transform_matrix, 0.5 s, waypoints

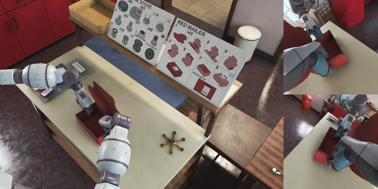R 605 -115 59, 0 1 -100, 13 99 1, 0, tips 22 47 152, 25 70 153, 9 56 79. L 623 102 42, 2 2 -100, 2 100 2, 0, tips 21 -43 153, 25 -67 150, 9 -57 76. Base. Camera 181 -788 1302, 47 45 -76, 69 -72 0
right matrix: -0.992 0.128 0.000 0.605 0.128 0.992 0.009 -0.115 0.001 0.009 -1.000 0.059; gripper: 0.000; thumb: 0.022 0.047 0.152; index: 0.025 0.070 0.153; middle: 0.009 0.056 0.079
left matrix: -1.000 0.020 0.023 0.623 0.021 1.000 0.016 0.102 -0.023 0.016 -1.000 0.042; gripper: 0.000; thumb: 0.021 -0.043 0.153; index: 0.025 -0.067 0.150; middle: 0.009 -0.057 0.076
base: 0.000 0.000 0.000

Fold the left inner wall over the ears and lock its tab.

right matrix: -0.992 0.127 -0.002 0.606 0.127 0.992 0.006 -0.115 0.003 0.006 -1.000 0.057; thumb: 0.028 0.072 0.141; index: 0.030 0.044 0.141
left matrix: -1.000 0.016 -0.002 0.621 0.016 1.000 -0.025 0.106 0.001 -0.025 -1.000 0.038; thumb: 0.025 -0.076 0.140; index: 0.028 -0.055 0.145; middle: 0.009 -0.056 0.080
